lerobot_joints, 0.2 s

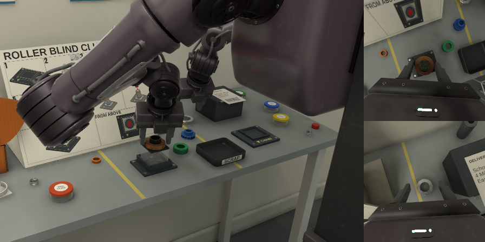R joints 76 27 -111 73 -45 -30 -32, 621 -179 51, 47 -13 -88, -26 -97 0, 75. L joints 31 37 -61 109 -56 -55 -83, 435 58 80, 38 -18 -91, -42 -91 0, 56. Torso joints 805. Base. Camera -384 603 594, 72 -55 -42, -58 -81 7
{"right_j1.pos": 75.8, "right_j2.pos": 27.2, "right_j3.pos": -111.1, "right_j4.pos": 73.0, "right_j5.pos": -44.9, "right_j6.pos": -29.6, "right_j7.pos": -32.4, "right_grip.pos": 68, "left_j1.pos": 30.9, "left_j2.pos": 37.1, "left_j3.pos": -60.6, "left_j4.pos": 109.2, "left_j5.pos": -56.5, "left_j6.pos": -55.1, "left_j7.pos": -82.6, "left_grip.pos": 51, "t1.pos": 805.4, "forward.pos": 0.0, "left.pos": 0.0, "turn_left.pos": 0.0}

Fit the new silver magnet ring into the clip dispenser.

{"right_j1.pos": 75.8, "right_j2.pos": 27.2, "right_j3.pos": -111.1, "right_j4.pos": 73.0, "right_j5.pos": -44.9, "right_j6.pos": -29.6, "right_j7.pos": -32.4, "right_grip.pos": 68, "left_j1.pos": 31.0, "left_j2.pos": 37.0, "left_j3.pos": -60.5, "left_j4.pos": 109.2, "left_j5.pos": -56.7, "left_j6.pos": -55.2, "left_j7.pos": -82.4, "left_grip.pos": 39, "t1.pos": 805.4, "forward.pos": 0.0, "left.pos": -0.1, "turn_left.pos": 0.0}
